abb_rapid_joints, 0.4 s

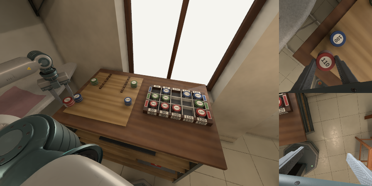R joints -26 130 34 119 -58 75 -134, 473 -338 284, 0 0 -100, 0 -100 0, 128. L joints 97 118 -95 117 -92 92 -110, 239 670 93, 0 -1 -100, 95 -32 1, 55. Torso joints 649. Base. Head 35 43. Camera 120 48 579, 59 41 -69, 57 -82 0
T_ROB_R: MoveAbsJ [-26.0,130.1,34.3,119.2,-57.5,74.9,-134.3], vmax, fine, tool0;
T_ROB_R: g_MoveTo 128.0;
T_ROB_L: MoveAbsJ [97.4,117.9,-95.5,117.0,-92.3,92.2,-109.6], vmax, fine, tool0;
T_ROB_L: g_MoveTo 54.9;
Set_torso [649.5];
Set_base [0.0,0.0,0.0];
Set_head [34.8,43.5];

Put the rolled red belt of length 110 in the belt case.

T_ROB_R: MoveAbsJ [-26.1,130.1,34.3,119.2,-57.5,74.8,-134.4], vmax, fine, tool0;
T_ROB_L: MoveAbsJ [96.7,113.7,-92.9,122.7,-90.5,94.2,-99.1], vmax, fine, tool0;
T_ROB_L: g_MoveTo 45.0;
Set_base [0.1,0.0,0.0];
